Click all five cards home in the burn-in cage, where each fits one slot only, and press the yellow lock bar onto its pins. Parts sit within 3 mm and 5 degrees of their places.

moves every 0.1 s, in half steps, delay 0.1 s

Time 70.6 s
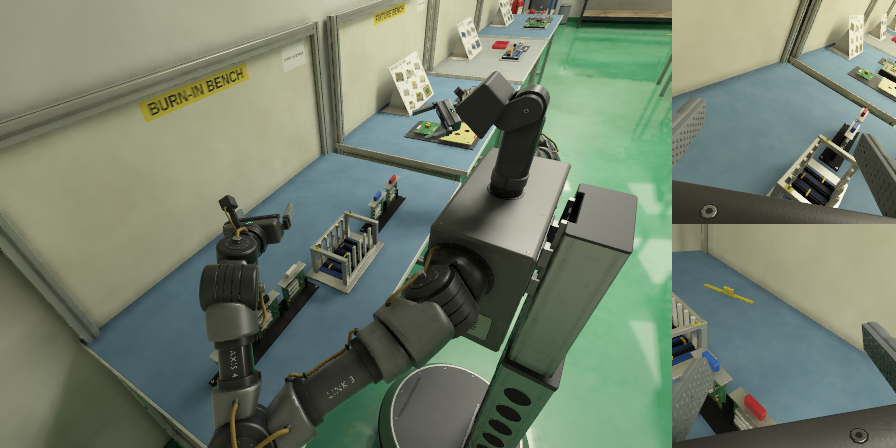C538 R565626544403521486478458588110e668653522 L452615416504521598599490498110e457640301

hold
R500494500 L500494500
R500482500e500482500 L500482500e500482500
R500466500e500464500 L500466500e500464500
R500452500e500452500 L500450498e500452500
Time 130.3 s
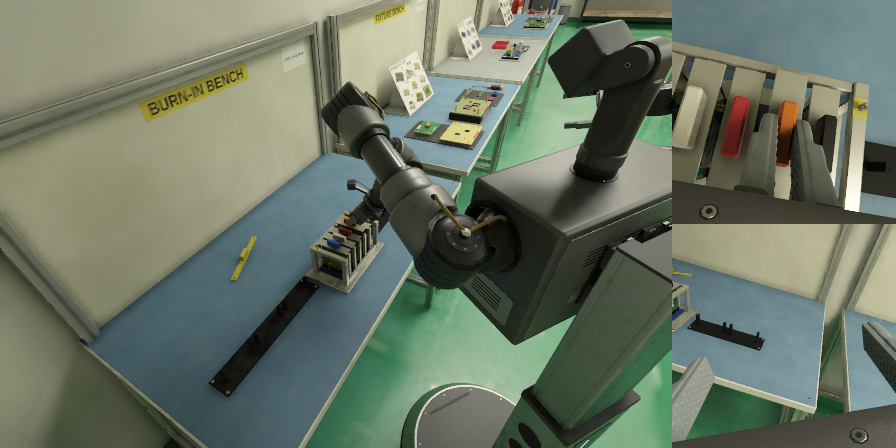C538 R667606511410521538527458587110e744633439 L500674472447578534553499585011e503570438

L500522500
L498524500
L498522500
L498514500
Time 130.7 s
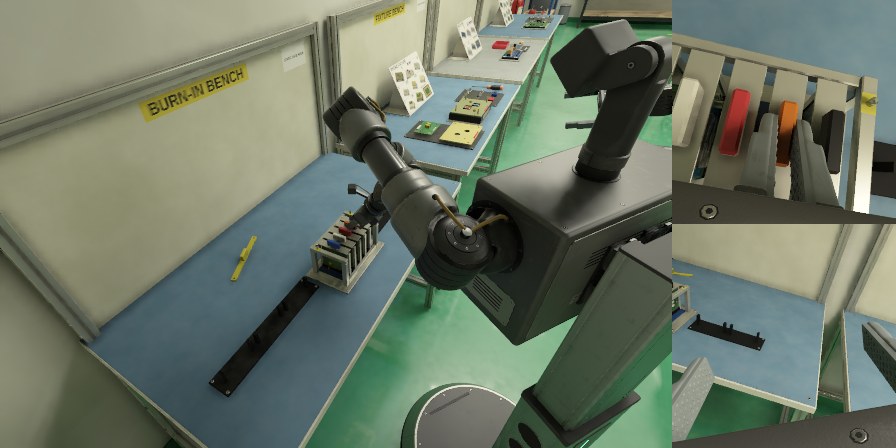C538 R668606510410521538527458586110e744633439 L500677472447578534553500585011e504573440

L498504500
L498496500
L498494500
hold
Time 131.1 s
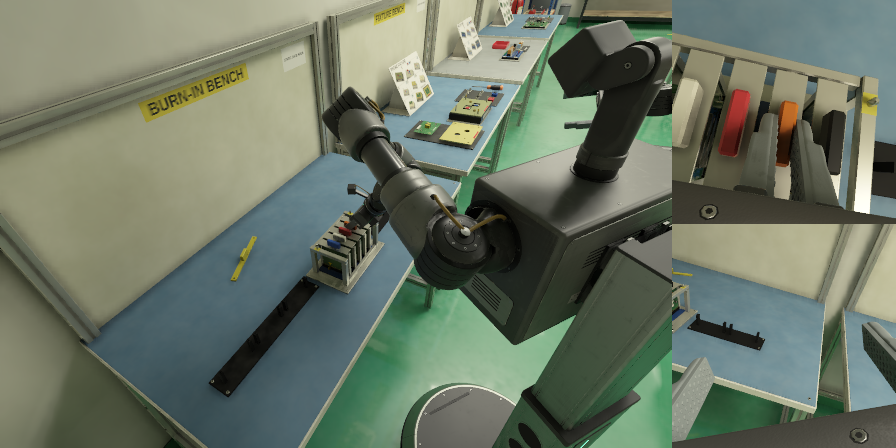C538 R667606511410521538527458587110e744633439 L500677472447578534553499585011e504573439

hold
hold
L500494500500500502510
L500494500500500502509
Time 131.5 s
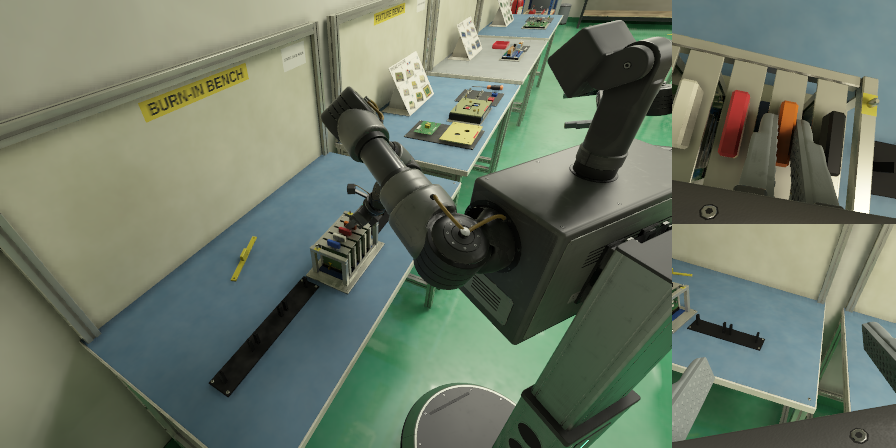C538 R667606511410521538527458587110e744633439 L500677472447578534553499585011e503572439

hold
hold
hold
L500490500
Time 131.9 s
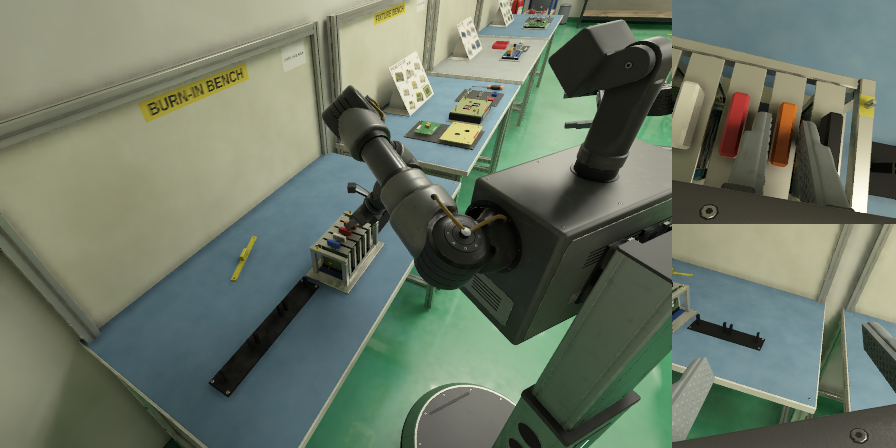C538 R667606510410521538527458587110e744633439 L500676472447578534553500585020e504572439

L500468500500500500503
L490444500500498500500
L474430499500496500510
L444448499500492500500e460456460
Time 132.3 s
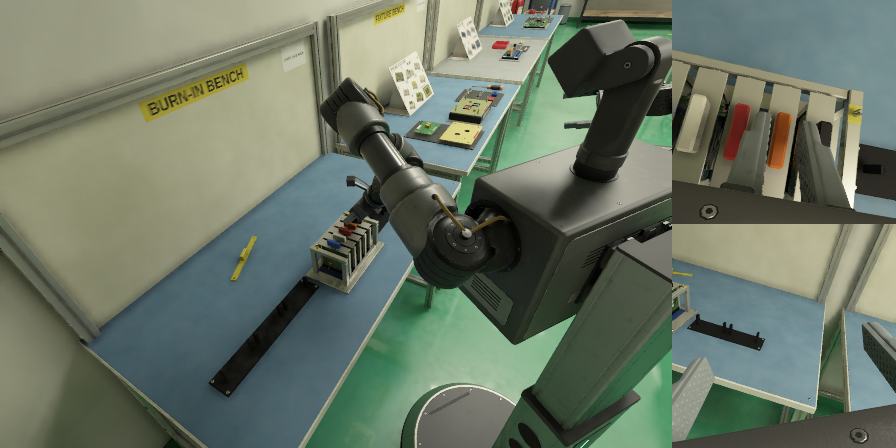C538 R667606511410521538527458587110e744633439 L499668472446578533553500585028e503567437

L416486502500490500508e438492463
L396516503500488500500e424528466
L390528503500486500507e412548462
L390528503500486500500e418552460
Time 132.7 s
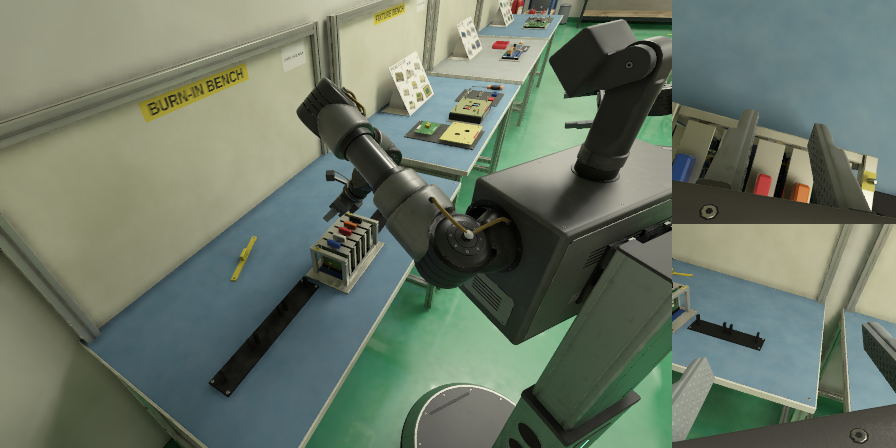C538 R667606510410521538527458587110e744633439 L482666472444578529546500589044e491564429

L394526501502486500507e424552458
L394526501502486502500e432552459
L396526501502488502508e438558459
L392528503500488502500e444556457
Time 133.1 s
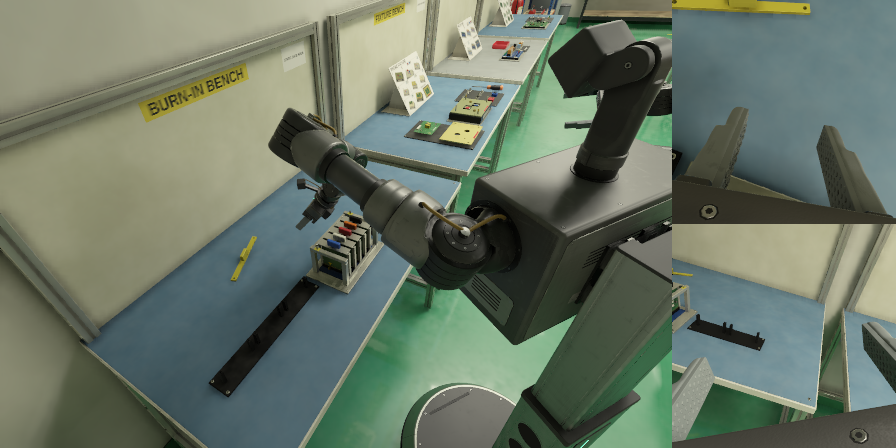C538 R667606510410521538527458587110e744633439 L460671472441577523537500593059e476575421

L392528503500488500507e452558462
L392528503502486500500e460562468
L394526501502486502507e469556470
L394526503502486502500e479556481
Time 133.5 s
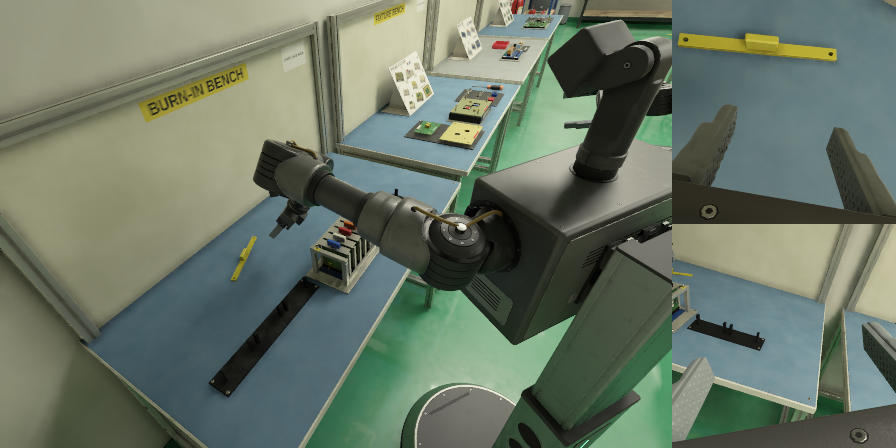C538 R667606511410521538527458587110e744633439 L438677472439577518528500596073e466587413

L396526503502488502507e487550489
L400526503502488502500
L404524503502488502503
L422518506502490500500
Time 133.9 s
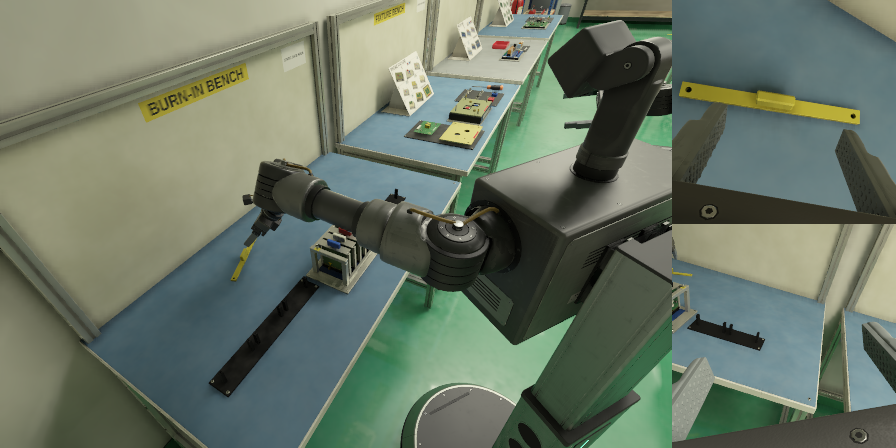C538 R667606510410521538527458587110e744633439 L416683472437577512519500598084e463597411

L444514503500494500500
L468508504
hold
hold
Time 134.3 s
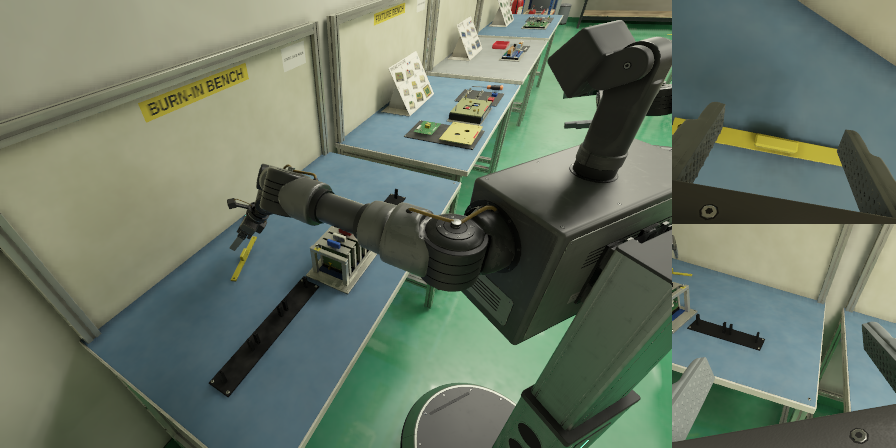C538 R667606511410521538527458587110e744633439 L405685472437577509515500599084e466603414

hold
hold
hold
L502500502500498500500
hold
